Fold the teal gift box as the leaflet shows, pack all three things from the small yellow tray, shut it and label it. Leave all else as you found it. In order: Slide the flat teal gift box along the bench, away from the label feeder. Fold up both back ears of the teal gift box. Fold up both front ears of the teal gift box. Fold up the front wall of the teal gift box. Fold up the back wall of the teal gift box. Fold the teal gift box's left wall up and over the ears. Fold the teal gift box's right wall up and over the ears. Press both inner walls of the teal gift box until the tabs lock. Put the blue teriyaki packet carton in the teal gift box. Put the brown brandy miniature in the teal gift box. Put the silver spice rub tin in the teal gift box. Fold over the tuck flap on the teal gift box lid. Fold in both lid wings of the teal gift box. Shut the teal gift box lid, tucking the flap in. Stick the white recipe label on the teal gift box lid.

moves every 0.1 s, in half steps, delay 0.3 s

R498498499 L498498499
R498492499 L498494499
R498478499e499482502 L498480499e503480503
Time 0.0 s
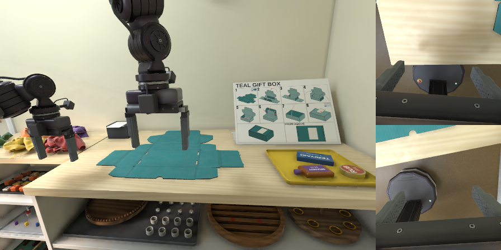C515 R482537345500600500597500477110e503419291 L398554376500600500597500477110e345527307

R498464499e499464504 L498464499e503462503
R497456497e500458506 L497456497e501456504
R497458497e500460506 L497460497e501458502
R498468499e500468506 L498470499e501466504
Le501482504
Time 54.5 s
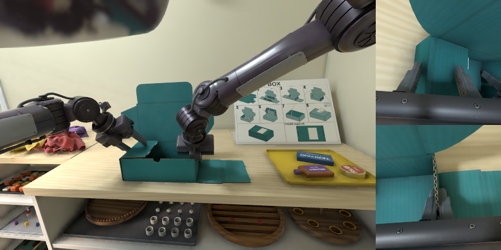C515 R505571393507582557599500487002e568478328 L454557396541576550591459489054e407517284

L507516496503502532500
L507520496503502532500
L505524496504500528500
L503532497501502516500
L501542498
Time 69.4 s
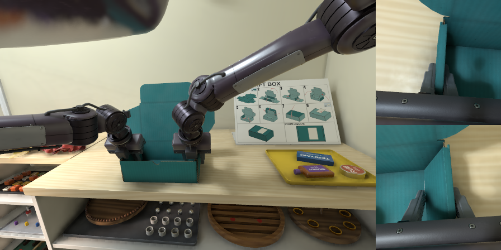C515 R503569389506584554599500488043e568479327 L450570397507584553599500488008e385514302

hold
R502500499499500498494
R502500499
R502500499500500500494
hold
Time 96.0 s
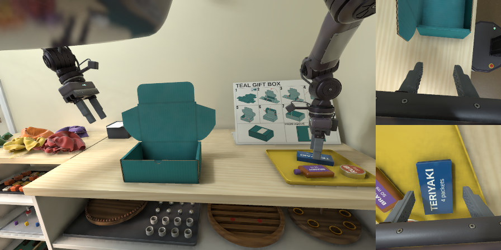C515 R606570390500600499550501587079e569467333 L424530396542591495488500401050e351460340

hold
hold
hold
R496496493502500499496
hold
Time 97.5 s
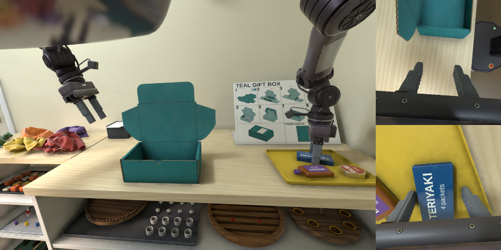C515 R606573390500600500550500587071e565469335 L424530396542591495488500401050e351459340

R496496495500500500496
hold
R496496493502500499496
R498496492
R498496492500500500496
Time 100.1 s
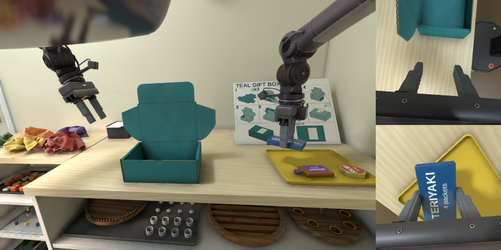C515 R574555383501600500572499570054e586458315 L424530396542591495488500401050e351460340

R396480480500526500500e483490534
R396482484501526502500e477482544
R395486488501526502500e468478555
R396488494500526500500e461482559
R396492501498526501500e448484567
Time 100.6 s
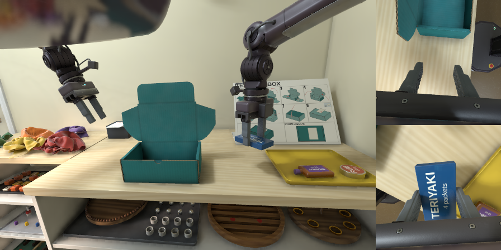C515 R545550377501600501587499550054e584458318 L424530396542591495488500401050e351460340

R398496506498524501500e438492568 Le504496507
R398498513500524500500e431492565
R396502515501524502500e426496561
R395502518501522502500e420510554
R397502519500522500500e416518547
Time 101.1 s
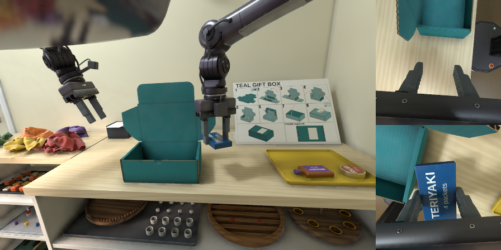C515 R513548378501600500597499525054e568453338 L424530396542591495488500401050e351459340

R397502519502524499500e408516543
R397502519502524499500e406516535
R397502519501522502500e404518527
R399504518501522502500e402516520
R415518516502520499500e406516512
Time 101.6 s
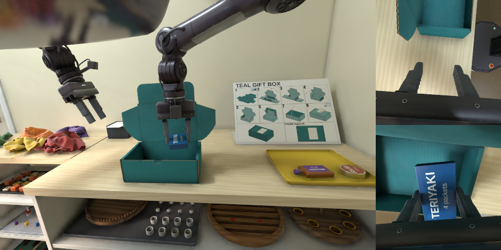C515 R487549384501600500600499505054e550456349 L423530396542590495488500401050e351459340

R445548510502512499500e424524503
R472572504502506501500e450544491
R494586500
R503582497
R506560498
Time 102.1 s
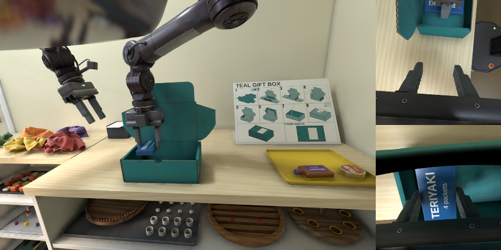C515 R464559389501600500599499488054e523464352 L423530396542590495488500401050e351459340

R503534497500500500500
R501514498
hold
hold
hold
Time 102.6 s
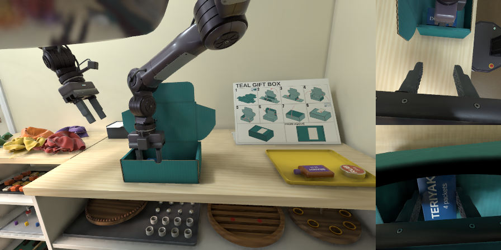C515 R464573389500600500599500488054e518471350 L423530396542590495488500401050e351459340

R503500497500500500510
R503500497500500500509
hold
hold
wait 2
R503476495
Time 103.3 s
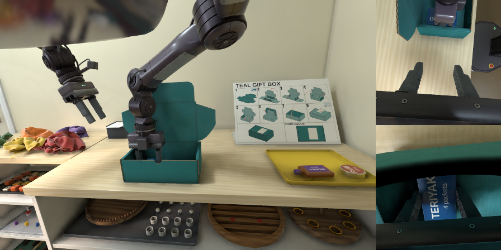C515 R464574389500600500599500488062e518471350 L423530396542590495488500401050e351459340

R503434495
R507406496
R519406495500496500500
R540428488500490500500e550460509
R572460482500484500500e574472498
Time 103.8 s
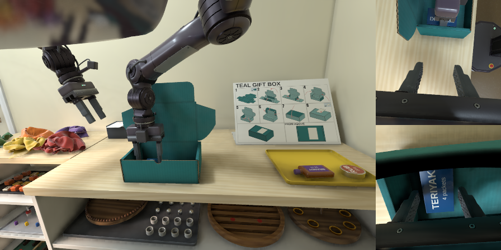C515 R464562388500600500599500488063e523466352 L423530396542590495488500401050e351459340

R596482479500480500500e588484487
R606492476498478501500e591488478
R607496476498478501500e588486473
R606496476500478500500e582482468
R606496476500476500500
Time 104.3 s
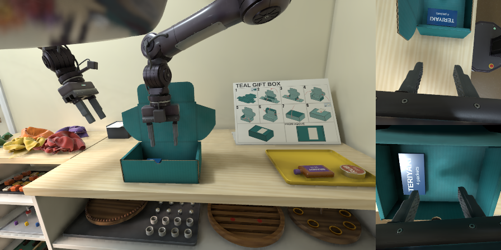C515 R484551384500600500600500503063e545459349 L424530396542590495488500401050e351459340

R605496474500476500500
R606496476500476500500
R608498478499474498500
R608498478499470498500
R604498479500464500500e553478445
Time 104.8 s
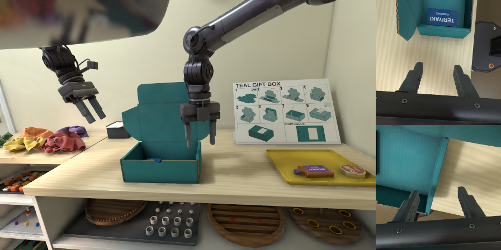C515 R514550378500600501597500526063e569455337 L423530396542590495488500401050e351459340

R601498482500460500500e544474450
R599498484500458500500
R598500487500454500500
R598500487499450498500
R597500489499448498500
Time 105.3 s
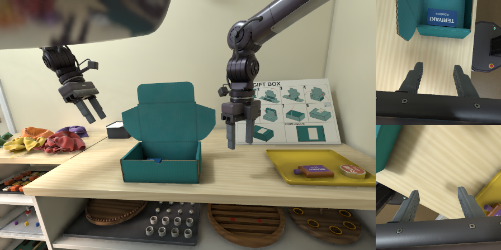C515 R542550373500600501582500557063e584449321 L424530396542590495488500401050e351459340

R596500487500446500500
R596500487500446500500
R596500487499446498500e510488476
R597500489499444498500e506488486
R597500489500444500500e504492486
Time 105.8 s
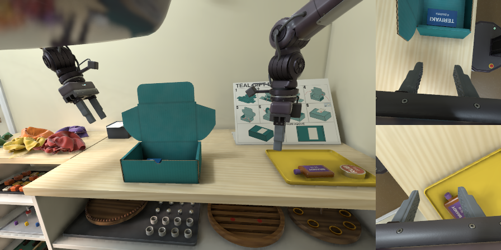C515 R569551370500600500544500590063e591447308 L424530396542591495488500401050e351459340

R578500488500456500500
R538498493502478499500
hold
R498498499
hold
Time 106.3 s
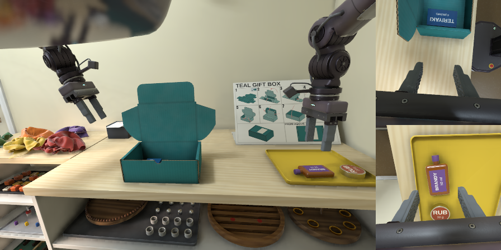C515 R591551368500600500504500600063e593444303 L424530396542591495488500401050e351459340

R498512499499500498503
R499542496
R501562496500502500500
R499564498
R499558498
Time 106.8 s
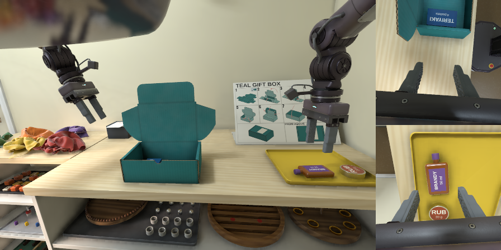C515 R591553368501600500504500600063e592445304 L424530396542591495488500401050e351459340

R499550498
R498536499
R497516497
hold
hold
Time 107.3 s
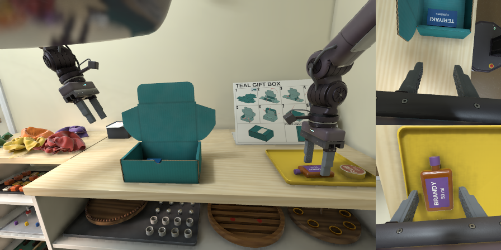C515 R591570368500600500505500600066e590452310 L424530396542591495488500401050e351459340

hold
hold
R500494500
hold
hold
hold
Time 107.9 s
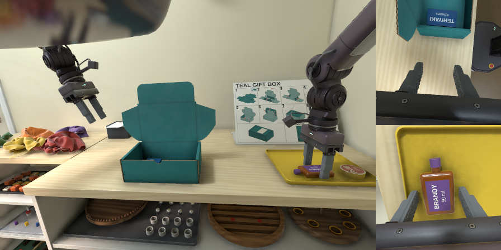C515 R591571368500600500505500600066e589453310 L424530396542591495488500401050e351459340

R498498499500500500496
hold
R499498498500500500496
hold
R499498496500500500496
hold
R499498498500500500496
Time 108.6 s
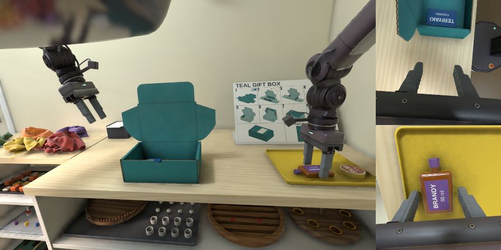C515 R591571368500600500505500600062e589453311 L424530396542591495488500401050e351459340

hold
R498498499
R498498499500500500496
hold
R499498498500500500496
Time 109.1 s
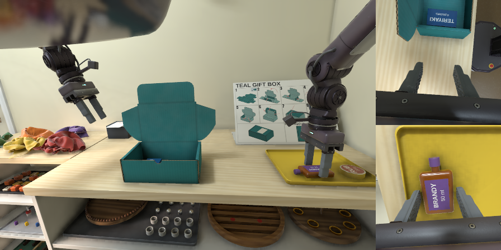C515 R591571368500600500505500600058e589453311 L424530396542591495488500401050e351459340

hold
R499498496502500499496
hold
R499498498500500500496
R499498498500500500505
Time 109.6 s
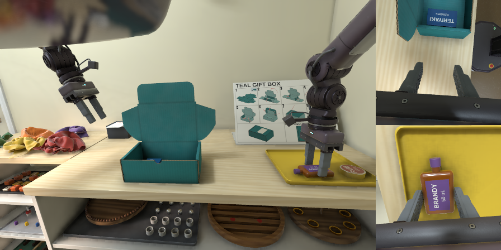C515 R591571368500600500505500600051e589453310 L424530396542591495488500401050e351459340

hold
R498498499
hold
hold
R493456498500502500500
R485420498500508500500e512462484
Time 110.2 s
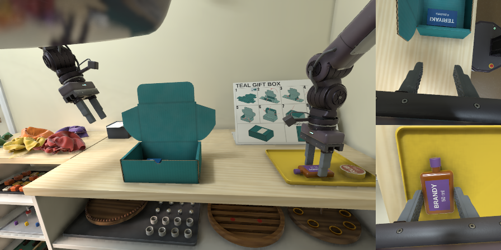C515 R591571368500600500505500600051e589453310 L424530396542591495488500401050e351459340

R459426501500522500500e507470488
R433450505500536500500e500490506
R415466508500544500500
R407474510500550500500
R405478508498552501500
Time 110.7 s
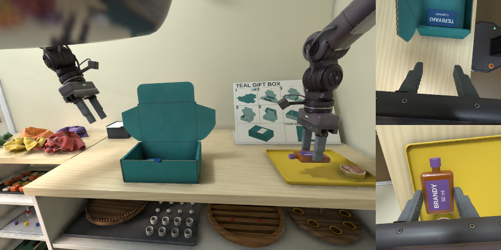C515 R583557369500600501521499598051e591447306 L424529395542591495488500401050e351459340

R405476508498552501500
R402476507500552500500
R404478507500552500500e476504546
R405478508501552502500e473500549
R403480511501550502500
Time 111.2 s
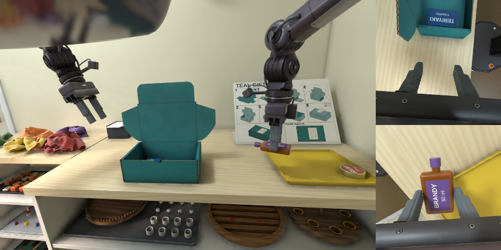C515 R556550372501600500565499576051e588448314 L424530396542591495488500401050e351459340

R403486511500546500500
R402488513500542500500
R401492516501538502500
R401496518501536502500e436502566
R400500520500534500500e426490569
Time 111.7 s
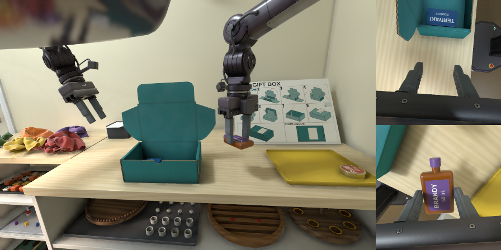C515 R530546376501600500592499540051e579450328 L424530396542591495488500401050e351459340

R400500520500532500500e422502562
R400502520500530500500e421516552
R400504520502530501500e416518547
R402506520502530501500
R412512519500526500500
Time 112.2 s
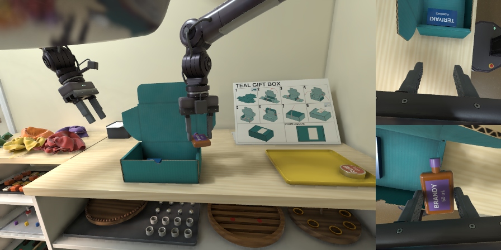C515 R501546382501600499600500509051e559452344 L423530396542590495488500401050e351459340

R439540511500518500500
R467566507502510501500
R490582501
R501584498
R505568496
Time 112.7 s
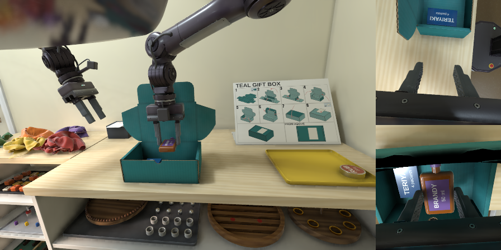C515 R481555387501600500599499488051e540460351 L423530396542590495488500401050e351459340

R503544497500500500500
R501520498
hold
hold
hold
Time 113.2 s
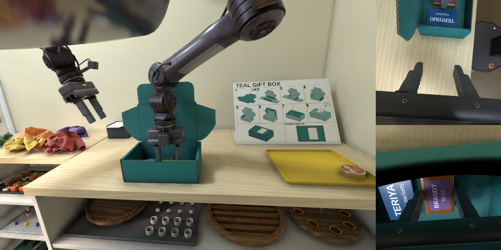C515 R481571387500600500599500488051e535468350 L423530396542590495488500401050e351459340

R503500497502502499510
R503500497502502499509
R501500498500500500500
hold
hold
hold
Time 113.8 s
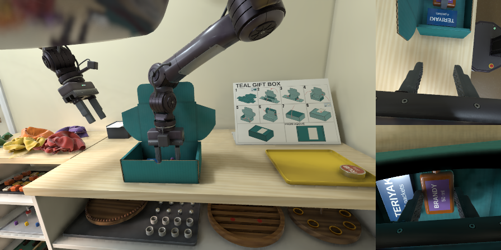C515 R481571387500600500599500487051e536468350 L423530396542590495488500401050e351459340

R501490498
R503454497
R505418496
R517414495500496500500
R533428491500490500500
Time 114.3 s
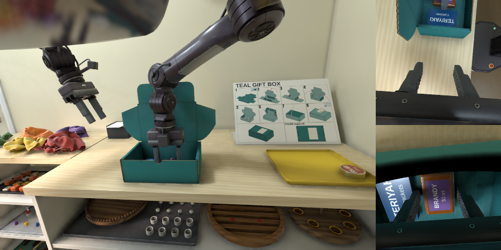C515 R480569386500600500599500487060e537466350 L423530396542590495488500401050e351459340

R562456482500482500500e559468487
R585480478500476500500e571474478
R599492476498472501500e576482468
R601494473498472501500e574482462
R601494473499472498500e568480460
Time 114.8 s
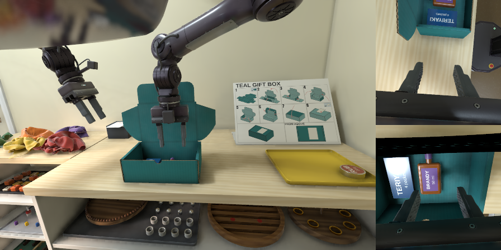C515 R490552384500600501600500498060e552457347 L423530396542590495488500401050e351459340

R599494474499470498500e566480454
R597496476500470500500e564480448
R600496478500470500500
R602496479500470500500
R601498482500468500500
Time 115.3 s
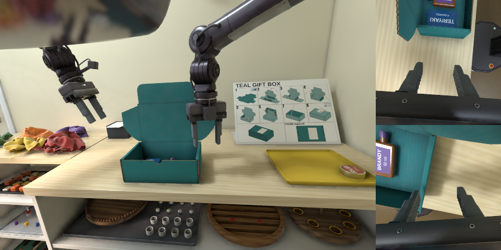C515 R518550378500600500597500526060e573451334 L423530396542590495488500401050e351459340

R601500484500466500500
R600498486500466500500
R600498486499466498500e527484455
R600500486499466498500e521484463
R601500488500464500500
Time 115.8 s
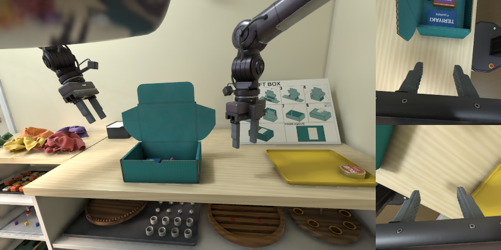C515 R543550374500600500586500551060e584448321 L424530396542590495488500401050e351459340

R600500486500464500500
R601500488500464500500
R601500488499464498500
R599500488499466498500
R599500488502466499500
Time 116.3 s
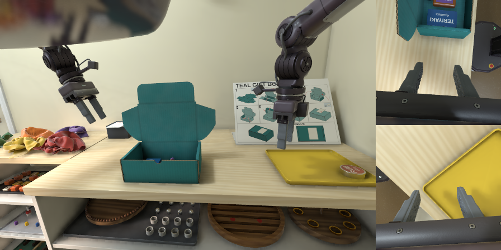C515 R574550370500600500562500579060e592445306 L424530396542591495488500401050e351459340

R598498487502464499500e503494495
R600498486499464498500e499494511
R599498488499464498500
R592498488500466500500
R556498492500480500500
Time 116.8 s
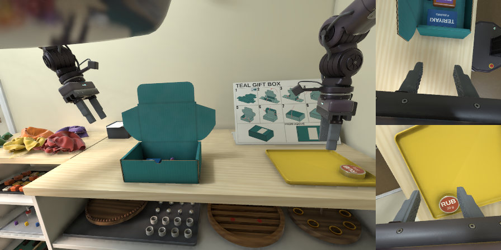C515 R602550367500600500532500595060e593444303 L424530396542591495488500401050e351459340

R516498498
hold
R495498497501500498500
hold
hold
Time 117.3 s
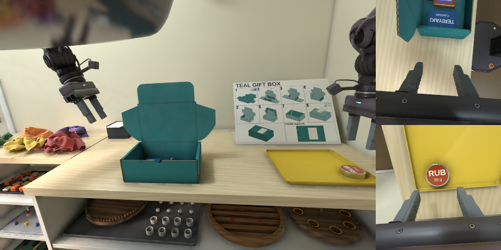C515 R618551366500600500513500599060e592445305 L424530396542591495488500401050e351459340

R495528497500500500514
R493558498
R495568497
R496560499
R495552497
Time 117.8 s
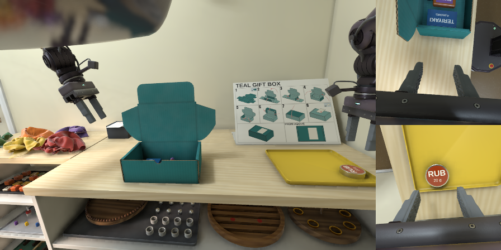C515 R618553366500600500513500599060e592446305 L424530396542591495488500401050e351459340

R497542497
R499524498
hold
R498496499
hold
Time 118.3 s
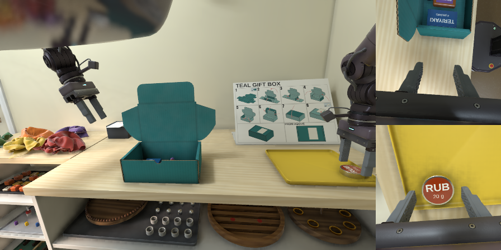C515 R617570366500600500513500599074e589454311 L424530396542591495488500401050e351459340

R497498497500500500496
hold
R498498499500500500496
hold
hold
hold
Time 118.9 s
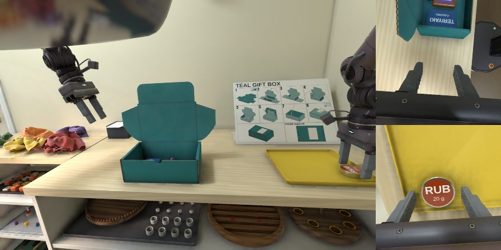C515 R617571366500600500513500599074e588455312 L424530396542591495488500401050e351459340

hold
R499496496500500500496
hold
R499498498500500500496
R498498499
R498498499500500500496
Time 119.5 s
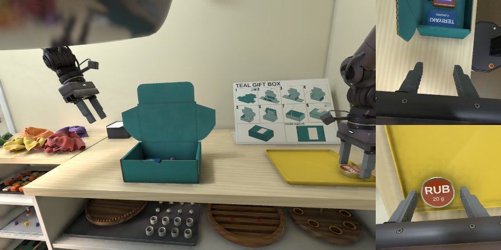C515 R617571366500600500513500599070e588455312 L424530396542591495488500401050e351459340

hold
R497498497500500500496
hold
R499498498502500499496
hold
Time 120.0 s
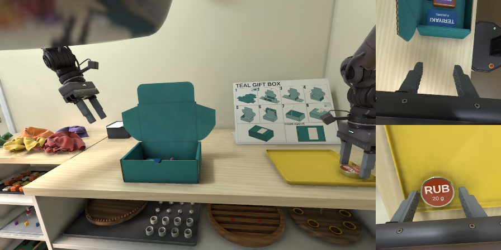C515 R617571366500600500513500599065e588455312 L424530396542591495488500401050e351459340

R497498497500500500496
hold
R498496499
R499496498500500500496
hold
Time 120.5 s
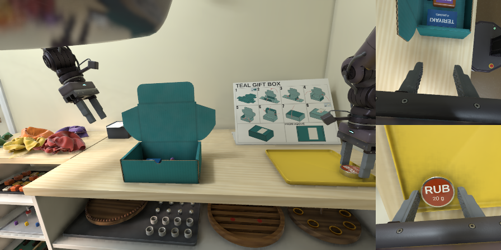C515 R617571366500600500513500599062e588455312 L424530396542591495488500401050e351459340

R497498497500500500496
hold
R498498499500500500496
hold
R499498498499500498496
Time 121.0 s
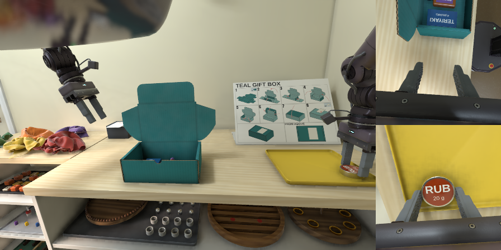C515 R617571366500600500513500599055e588455312 L424530396542591495488500401050e351459340

hold
R497498497500500500505
hold
hold
hold
R494458500
